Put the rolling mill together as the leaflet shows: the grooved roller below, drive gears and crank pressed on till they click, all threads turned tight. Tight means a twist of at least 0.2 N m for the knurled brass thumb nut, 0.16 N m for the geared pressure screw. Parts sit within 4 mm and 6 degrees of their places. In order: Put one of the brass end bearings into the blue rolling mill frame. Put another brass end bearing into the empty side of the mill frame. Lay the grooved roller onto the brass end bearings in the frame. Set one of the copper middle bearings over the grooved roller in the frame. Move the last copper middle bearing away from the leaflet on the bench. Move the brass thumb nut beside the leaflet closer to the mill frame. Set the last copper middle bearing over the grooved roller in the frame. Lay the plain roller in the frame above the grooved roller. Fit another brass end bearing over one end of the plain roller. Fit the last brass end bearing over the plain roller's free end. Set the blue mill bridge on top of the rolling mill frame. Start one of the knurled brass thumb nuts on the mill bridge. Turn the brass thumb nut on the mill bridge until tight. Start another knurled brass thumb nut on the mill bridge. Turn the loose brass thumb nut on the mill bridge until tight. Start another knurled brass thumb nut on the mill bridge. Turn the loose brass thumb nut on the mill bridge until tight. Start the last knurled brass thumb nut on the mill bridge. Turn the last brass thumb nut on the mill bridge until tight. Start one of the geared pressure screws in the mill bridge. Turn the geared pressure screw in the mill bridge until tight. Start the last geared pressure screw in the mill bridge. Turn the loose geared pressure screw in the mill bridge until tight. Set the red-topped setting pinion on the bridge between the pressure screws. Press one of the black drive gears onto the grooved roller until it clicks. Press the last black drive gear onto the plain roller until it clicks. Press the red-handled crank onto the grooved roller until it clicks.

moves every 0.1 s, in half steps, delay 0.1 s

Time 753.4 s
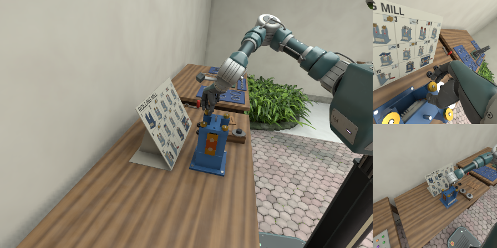C528 R534587449499600498462502592034t515522624i524572625m506571625r490540566l479539560e589508489

R504502499500388500500
R503502503500390500500
R501502502500392500500
R502502499501398502500
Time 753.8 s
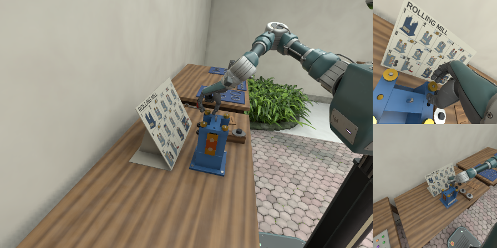C528 R534587449500600498407500537034t515522624i524572625m506571625r490540566l479539560e607515504

R500502500498412501500
R501502502499422498500
R501502502499436498500
R500500500498462501500
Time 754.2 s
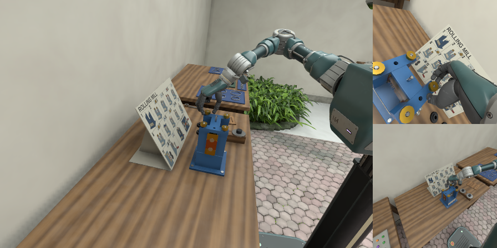C528 R535587450500600499404499474034t515522624i524572625m506571625r490540566l479539560e618520510

R502500499498486501500
R502498499
hold
hold
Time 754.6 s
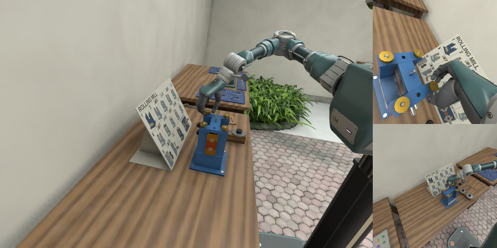C528 R534587450499600498409498458034t515522624i524572625m506571625r490540566l479539560e619521511

hold
R500498497
Rt500506500i500494500m500494500
R502498496501504502500t500511500i500489500m500489500
R502498496501510502500t500505500i500494500m500495500e503508503
R502498496500526500500t501510498i499496499m500496499r500500499l500501499
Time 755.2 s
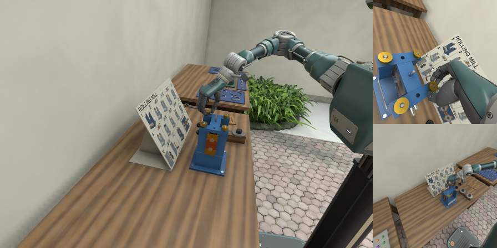C528 R534587450499600498409498459021t515528624i524565625m506565625r490540566l479539560e619521511

R503500497500544500500t503524492i498491497m499490495r500500497l500500498
R502498496500568500500t505537483i498484493m499483491l500500497e478516496
R500498494500586500500t504529488i498486495m499485493r500500497l501500497e460520490
R499498496500602500500t503526489r500500497
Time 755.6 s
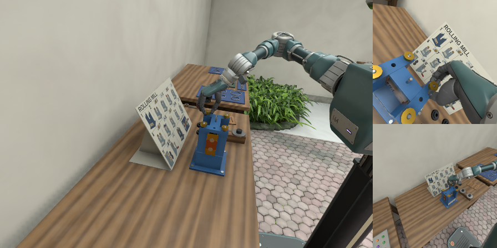C528 R534587450499600498400499494017t515532623i524563624m506565625r490540563l479539558e617523511

R499496496500610500500t503530487i498485495m499483493r500500497l501501497
R499494496500614500500t504534484i498482494m499481492r500500497
R499494496500614500500t505537482i498482493m499480491r500500497l500500498e405474434
R499494496500614500500t505536482r500500497l500500498
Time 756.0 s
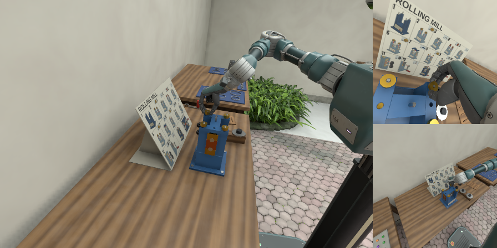C528 R534588449499600498424501565016t514532624i524562625m505564625r491540560l479540554e601522503

R502494496500614500500t505535483i497484494m500481491r499501498l500500498e421480428
R502494496500614500500t505534484i497485494m501482491e434470428
R502494496502612499500e444454424
R502494496499614498500t504531486m501482492r500501499l500501499e455470436
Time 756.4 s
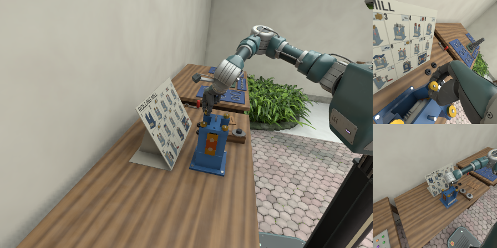C528 R533588449498600498493502600016t515532624i524562625m504564625r490540558l479540552e585517489

R502494496499614498500i497485495e465482448
R500494497497614500500t504530487i497485495m501482492r500501499e474494461
R502492496497614500500t504529487i497486495m501483492r500501499l500501499
R502494496497614500500t503528488m500483492
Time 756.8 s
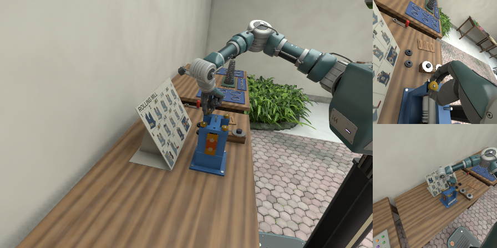C528 R533588450498600499573502568017t515532624i524563625m507565625r490541557l478541551e577514477

R500494497497614500500t503527489r500502499
R502494496497614500500i497486495m498484493
R502494496497614500500t502526489e518516530
R502496496496614501500i498487495
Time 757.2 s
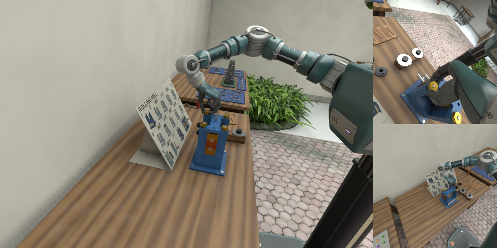C528 R533588450499600499600501505017t516532624i523563625m506564625r490543556l478542551e577518479

R502496496497614503500t502527489i498486495
R502496496497614503500t502529487m500484492
R502496496498614501500
R502496496498614501500
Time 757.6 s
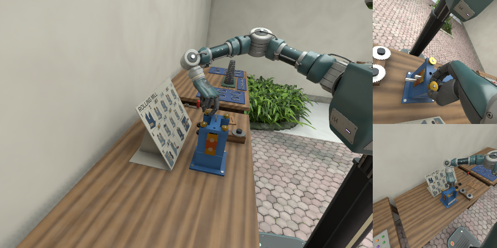C528 R533588451499600499574500432017t516531624i523563625m505564625r490543556l478542551e584520489

R502498496498614501500t502531486i498485494m500484492
R502498496498614501500t501528488i498487495m500485493
R502498496498614501500t502531487i498485495m500484493
R502498496498610501500t501527489i498488496m500486494e587508548
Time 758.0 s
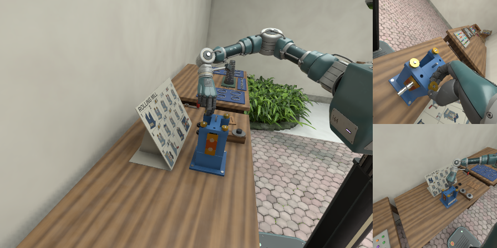C528 R534588450499600499503499400017t515531624i524562624m506564625r490543556l478542551e600520502

R500500497498602501500t501523492i498491497m500488495
R500498497498584501500
R500498497498548501500t502522492i498492497m499488495
hold
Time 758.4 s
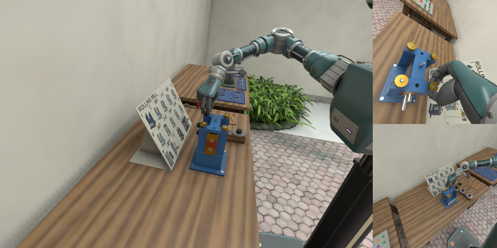C528 R534587450498600498442498418017t514530624i524562625m507564625r490543556l478542551e614519509

Rt503524491
Rt504528488i498489496m499485493
Rt502518494i499493498m499491496
R499498498502498499500t500503500i500499500m500498500
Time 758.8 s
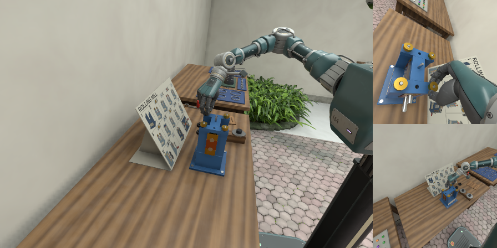C528 R534587450498600498440497420017t514531624i524562624m507564625r490543556l478542551e616518509

R499498498502490499500t500499500i500501500m500501500e493516501
R499500498500476500500t500498500i500502500m500501500
R502500499500454500500i500502500m500502500e477536498
R502498499500422500500t499499500i500503500m500503500
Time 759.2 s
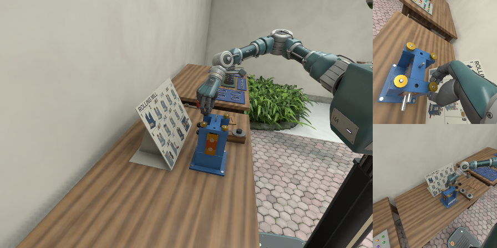C528 R534587450498600499454498411023t515527624i524565625m507566625r490543556l478542551e614522509

R500498497500398500500t499494500i499506500m500506500r500498502l500499502
R499496496500386500500t500494500i499507500r500499504l500499503
R502496496500384500500t500496500r500498507l501497504
R502496496500384500500t501499500i500501500l501499505
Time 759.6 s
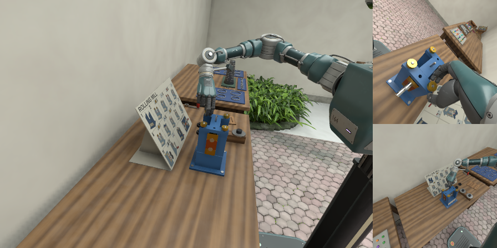C528 R533587450498600498517499401033t514523624i523571625m507571625r490542559l478541553e602525504

R502496496500386500500r500500504e414498432
R500496497503386500500r500500502l500500503
R500496497503386500500r500500502
R502496496503386500500l500500502
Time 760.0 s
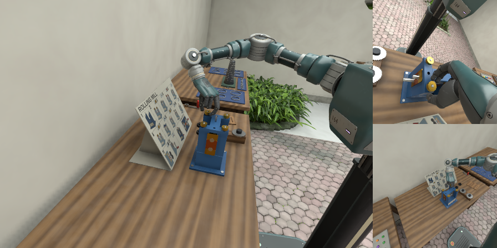C528 R533587450498600498583500444034t515522624i523571625m507572625r490541564l479539558e586525492

R502496496503386500500r500500502e457472442
R502498496504386502500r500499501e470454447
R500496497504386502500
R503498497503386500500e492456470
